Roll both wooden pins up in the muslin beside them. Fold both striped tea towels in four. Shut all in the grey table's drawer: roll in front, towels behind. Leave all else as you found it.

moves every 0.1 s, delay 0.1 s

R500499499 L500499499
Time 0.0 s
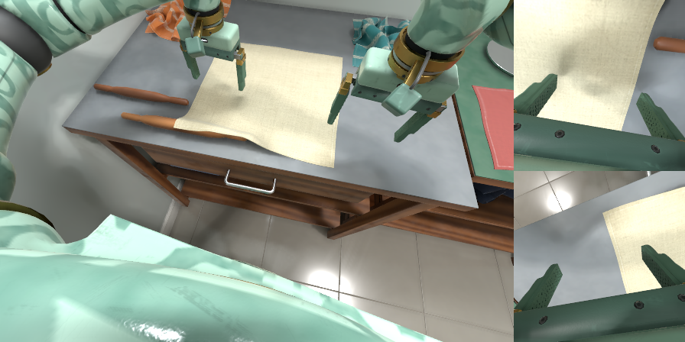C565 R550577308500600500406499533110e609535268 L478591353500600500405500532110e413545322 E519565

E496490
E486465
E473434
E463410
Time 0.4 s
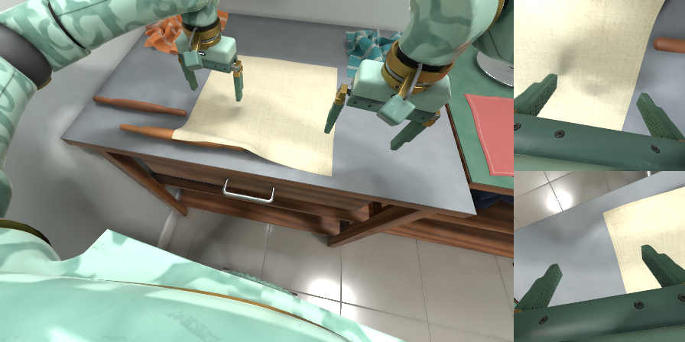C561 R548578308500600500405499531110e608536270 L475592351500600500404500529110e411546318 E517561

E462406
E469424
hold
hold
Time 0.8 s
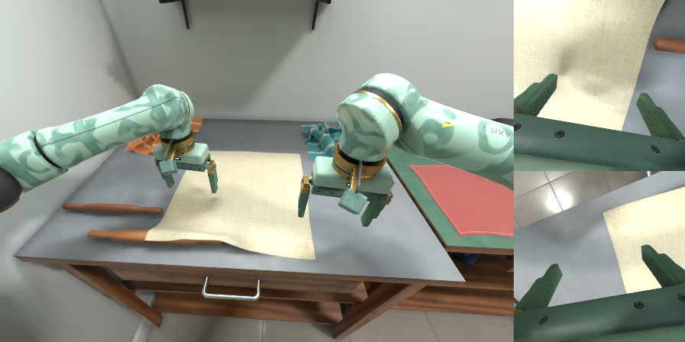C540 R536584309499600500401499516110e602542280 L458599341500600500401500515110e399552299 E509541

hold
hold
hold
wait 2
B500497502
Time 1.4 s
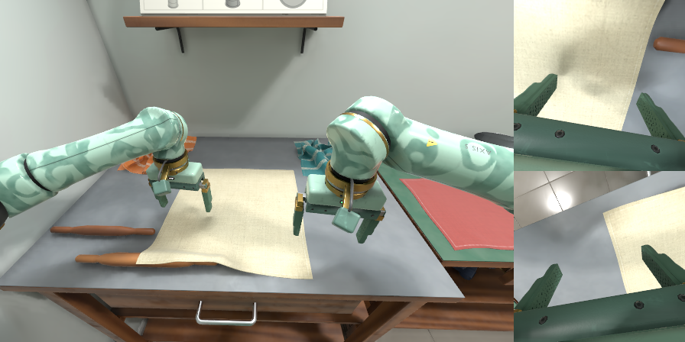C538 R535585310499600500401499514110e601543281 L456600340500600500401500513110e398553296 E508538

B501486507
B502470515
B504455523
B505447527
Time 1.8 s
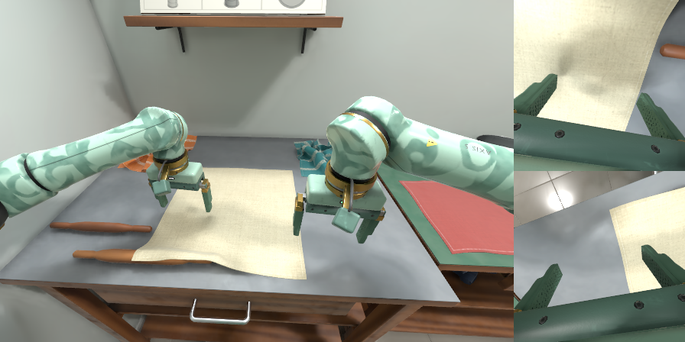C538 R535585310500600500401500514110e600543281 L456600340501600500401501513110e397553297 E508538

B505447528
R499500500 L499500500 B504453524
B502464519
B501480510
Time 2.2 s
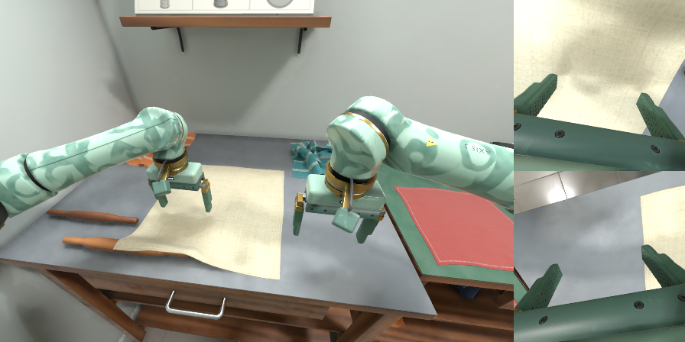C538 R535585310499600500401499514110e599543281 L455600340500600500401500513110e397553297 E508538

hold
L498500500
hold
hold
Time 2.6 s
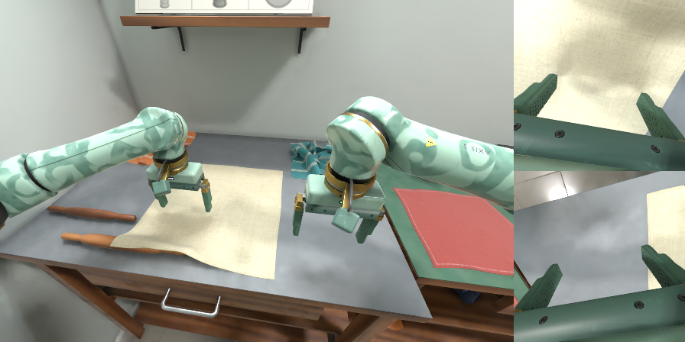C538 R535585310500600500401499514110e601543281 L456600340500600500401500513110e398553296 E508538

E503504
E516520
E533540
E543551
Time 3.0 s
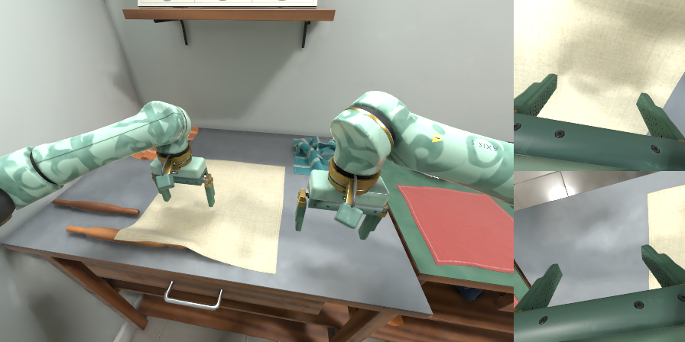C540 R537584309499600500402499517110e603543279 L459599342500600500401500516110e400552300 E510540

E536542
hold
hold
hold
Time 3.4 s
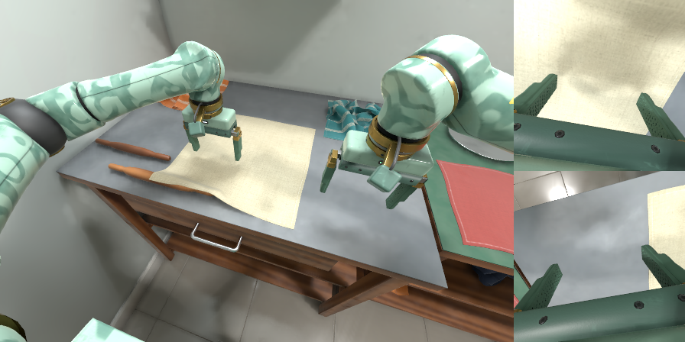C550 R548581305500600500405499531110e608539266 L475596348500600500405500530110e411549315 E518550

hold
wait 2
L498499499500501500460
L496498499500503500460
L492496499500506500463
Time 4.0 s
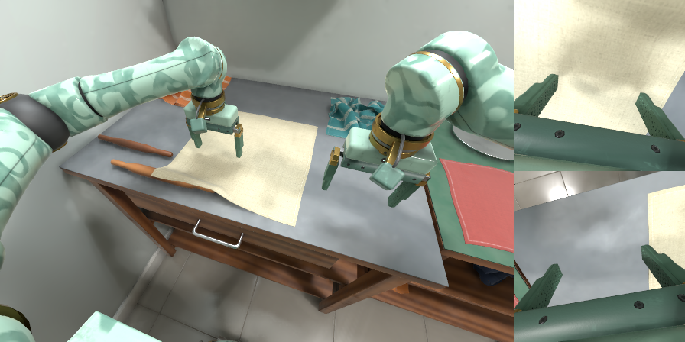C550 R548581305499600500405499532110e609539265 L476595349500600500405500531093e411549316 E518550

L489494499500508500500
L486493499500511500500
L484493499500514500500
L482492499500515500500
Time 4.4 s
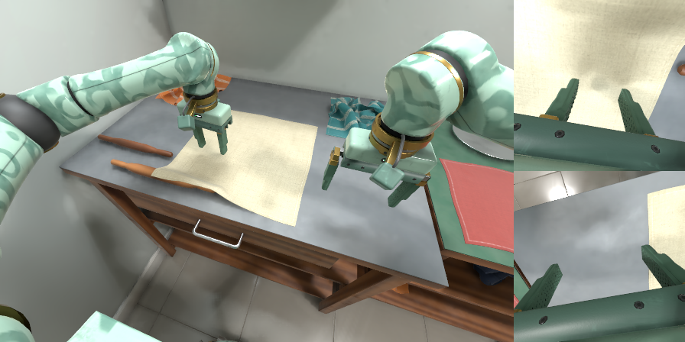C550 R549581305499600500405499532110e609539265 L472593348500600500409500541056e408548314 E518550

L480491498500516500500
L479491497500518500500
L478491497500519501500
L478492497500519501500
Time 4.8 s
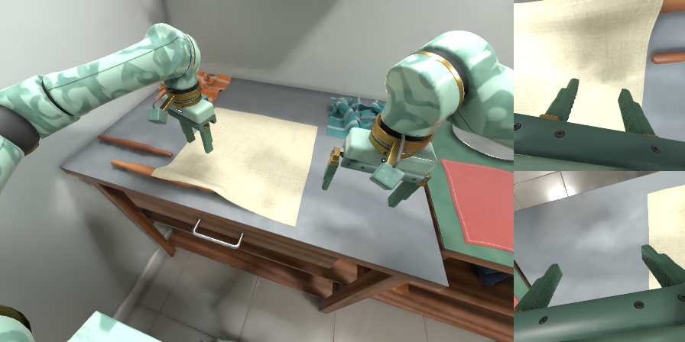C550 R549581305499600500405499532110e609539265 L463590348501600500421500562056e402548311 E518550

L478492497500519500500
L479493496500518500500
L480494496500518500500
L482496496500517500500
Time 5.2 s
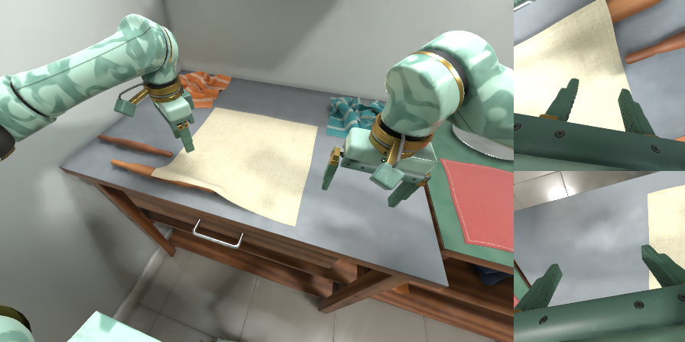C550 R549581305499600500405499532110e609539265 L454587347501600500441500581056e395547307 E518550

L483497495500517500500
L485499494500516501500
L485500493500516501500
L485502492500517500500
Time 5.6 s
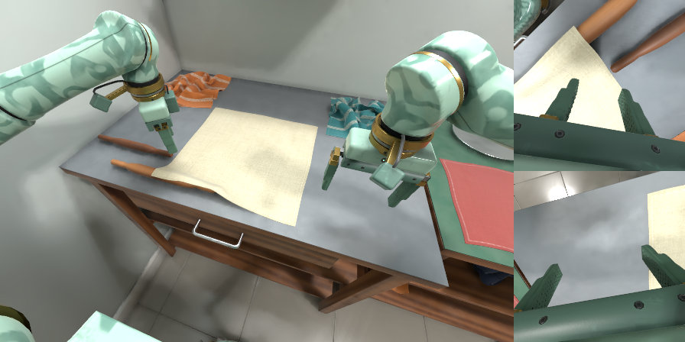C550 R549581305499600500405499532110e609539265 L447586345500600501463500593056e390547303 E518550

L485502490500518500500
L484503489499518500500
L485503488499518500500
L485503488500518500500
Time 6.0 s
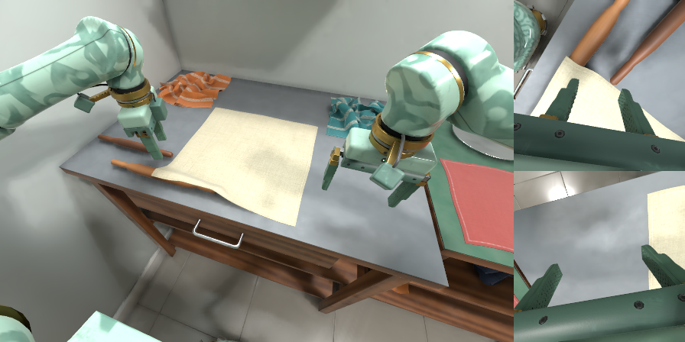C550 R549581305499600500405499532110e609539266 L441587341500600500487500599056e385547298 E518550

L485504488500518500500
L487504489500517500500
L488504490500515500500
L490503490500513500500
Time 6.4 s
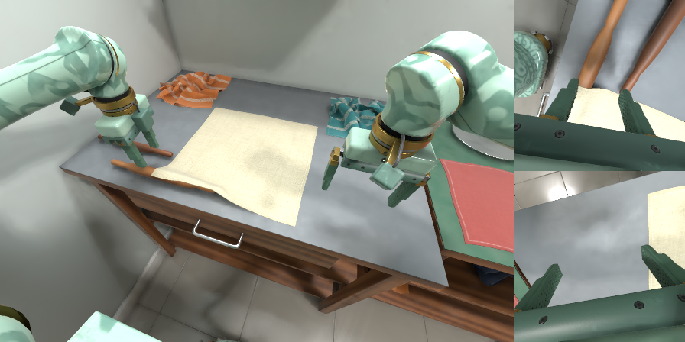C550 R549581305499600500405499532110e609539266 L435589337500600500513500599056e380546291 E518550

L491502492500511500500
L494502494500508500500
L496501496499504500500
L498500498500502500500
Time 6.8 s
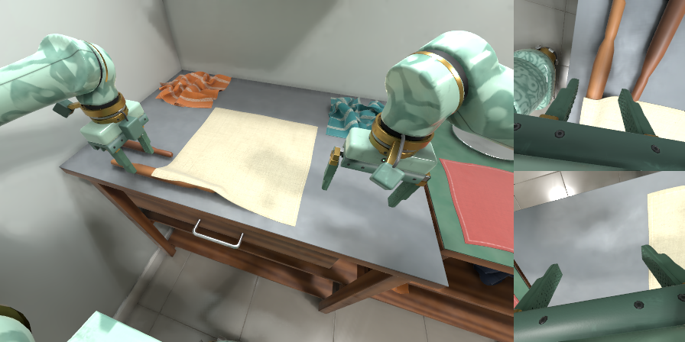C550 R549581305499600500405499532110e609539266 L431590334501600500529499596056e376545287 E518550

hold
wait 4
L500499499
hold
hold
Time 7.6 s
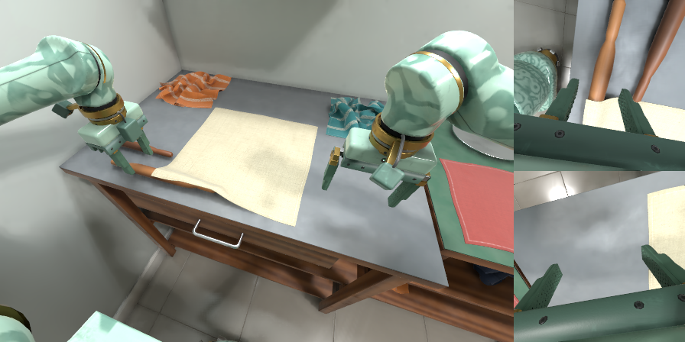C550 R549581305500600500405499532110e609539266 L431590333501600500531500595056e376544286 E518550

L500502499
L501507499
L502512500
L503516500
L503518500
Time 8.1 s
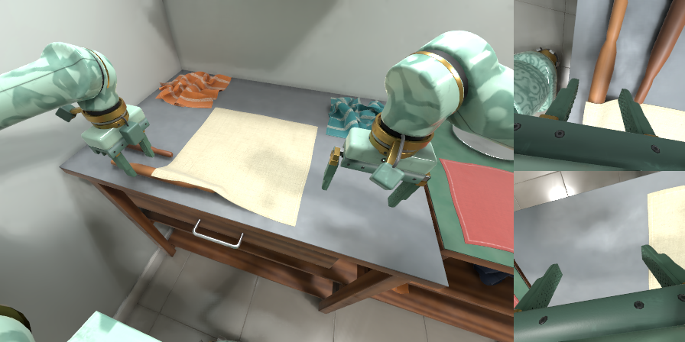C550 R549581305500600500405499532110e609539266 L431593333501600500531500595056e376545286 E518550

L503517500
L503513500500501500500
L502509500
L501505499
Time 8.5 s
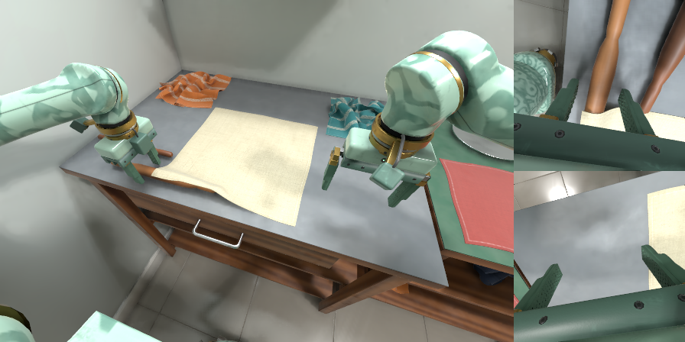C550 R549581305500600500405499532110e609539266 L433600333500600500532500595056e377548287 E518550

hold
hold
L500499500
L500499500500500500460
L500499500500500500460
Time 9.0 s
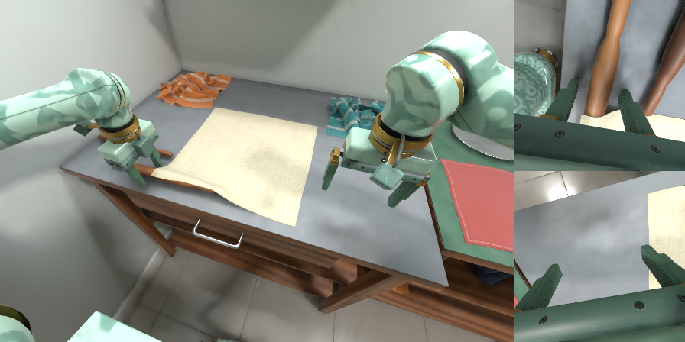C550 R549581305500600500405499532110e609539266 L433601333500600500532500595056e377548287 E518550

L500499500500500500460
L500500499500500500473
hold
hold
hold
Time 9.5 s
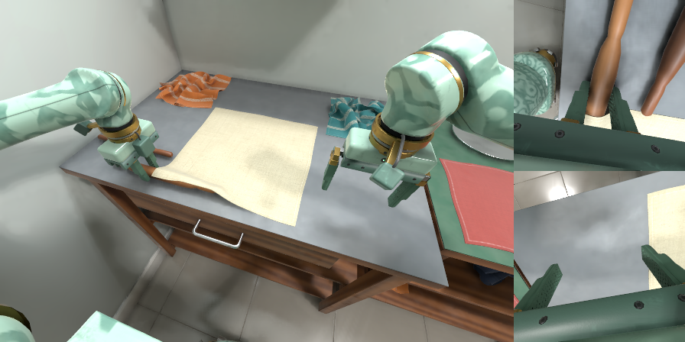C550 R549581305500600500405499532110e609539266 L433601333501600500532500595028e377548287 E518550

hold
L499499498
L498499495
L497499492
L496499490
L495499489
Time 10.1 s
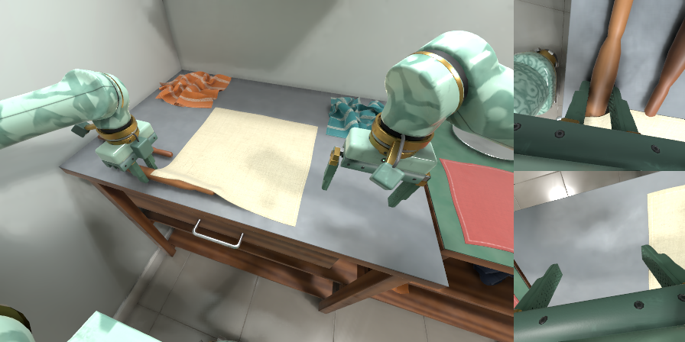C550 R549581305500600500405499532110e609539265 L432601331501600500532500595028e376547286 E518550

L495499489
L495498489
L496498489
L496498490
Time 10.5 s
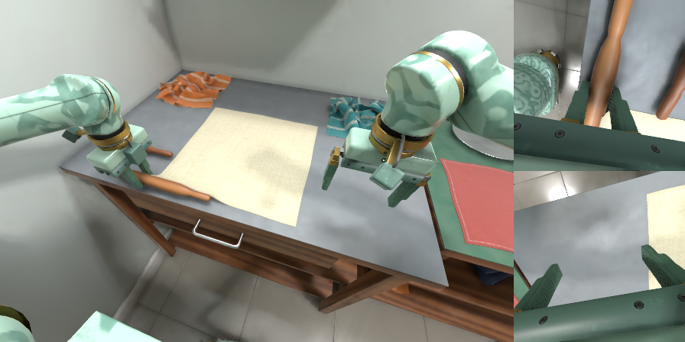C550 R549581305499600500405499532110e609539265 L430601327500600500532500595028e373544282 E518550

L496498490
L496497492
L498496493
L500493495
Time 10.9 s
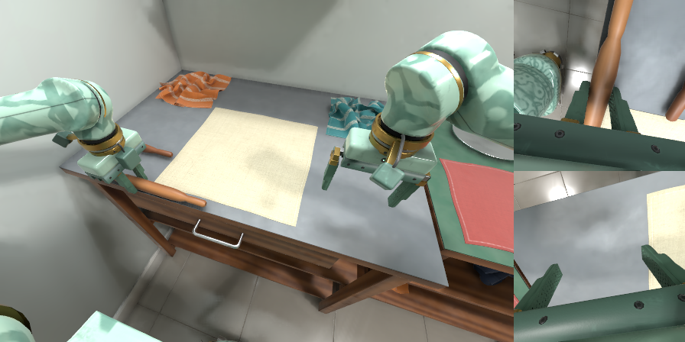C550 R549581305500600500405499532110e609539266 L429600324500600500532500595028e371541279 E518550

L502490497
L504486497
L505485497
L505486498
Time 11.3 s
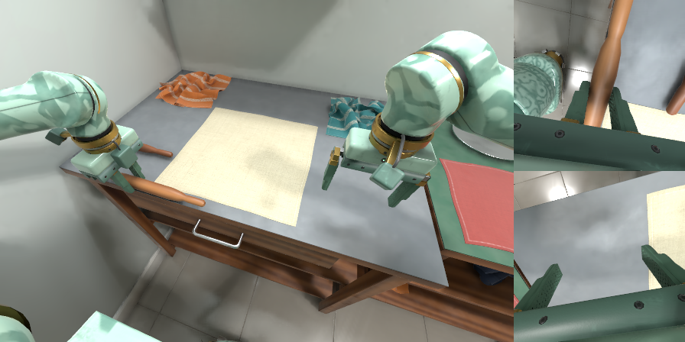C550 R549581305500600500405499532110e609539266 L429597322500600500532500595028e371540278 E518550

L504490498
hold
L501498499
hold
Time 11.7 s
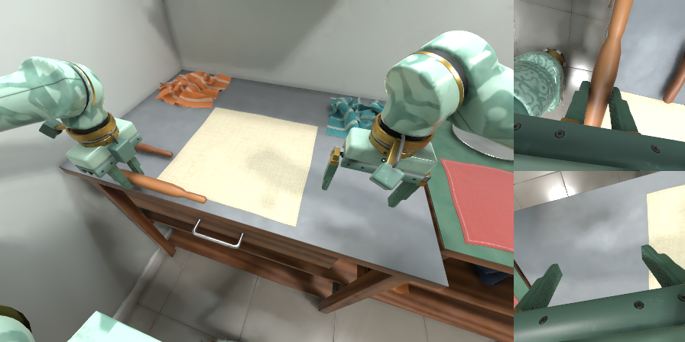C550 R549581305500600500405499532110e609539266 L431593321500600500532500595028e372540279 E518550

hold
L506498502
L514497504
L524496508
L532495511
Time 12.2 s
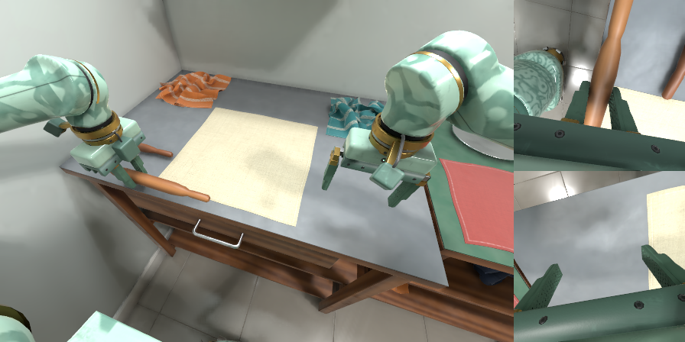C550 R549581305500600500405499532110e609539266 L434592322501600500532500595028e373542282 E518550

L538495513
L541495515
L540495516501500500500
L537496516
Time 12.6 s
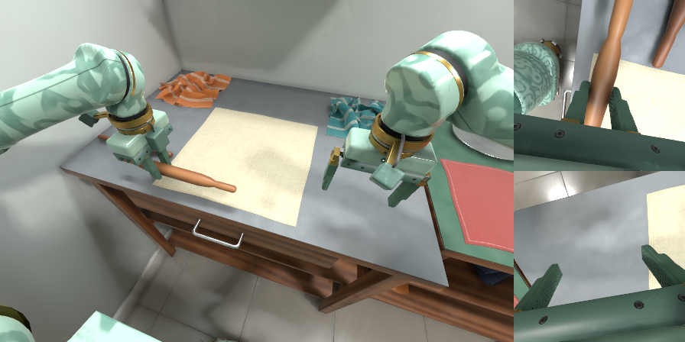C550 R549581305500600500405500532110e609539266 L448591327500600499532501595028e385551297 E518550

L532498515
L529500516e529509520
L528501518
L528502520
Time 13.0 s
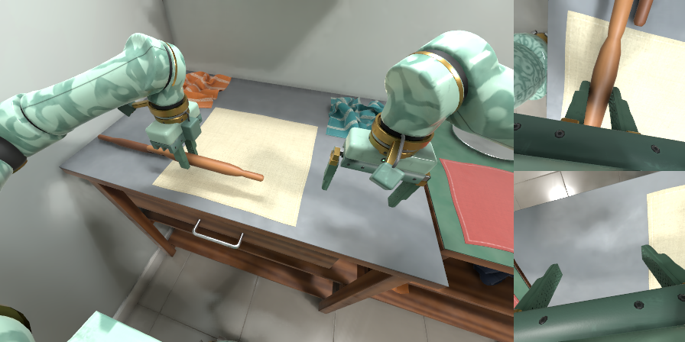C550 R549581305500600500405500532110e609539266 L462590334500600500532500595028e398554308 E518550

L528503520
L526504520
L523505518
L520505516
